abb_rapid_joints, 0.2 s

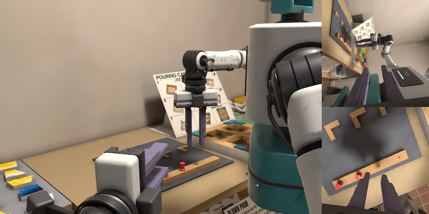R joints 73 72 -74 134 -93 93 126, 320 -276 110, -1 0 -100, -90 -43 1, 28. L joints -17 36 33 117 137 -97 -155, 270 227 250, 0 -100 0, 1 0 100, 30. Torso joints 355. Base. Camera 104 704 458, 31 -92 -23, -95 -32 -2
T_ROB_R: MoveAbsJ [73.5,72.0,-74.4,134.1,-93.2,93.4,126.0], vmax, fine, tool0;
T_ROB_R: g_MoveTo 27.6;
T_ROB_L: MoveAbsJ [-17.2,36.3,33.0,117.0,137.3,-97.0,-155.3], vmax, fine, tool0;
T_ROB_L: g_MoveTo 30.1;
Set_torso [355.0];
Set_base [0.0,0.0,0.0];

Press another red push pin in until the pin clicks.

T_ROB_R: MoveAbsJ [73.6,63.2,-75.7,129.4,-95.4,94.3,127.3], vmax, fine, tool0;
T_ROB_L: MoveAbsJ [-17.3,36.3,33.1,117.1,137.3,-97.0,-155.3], vmax, fine, tool0;
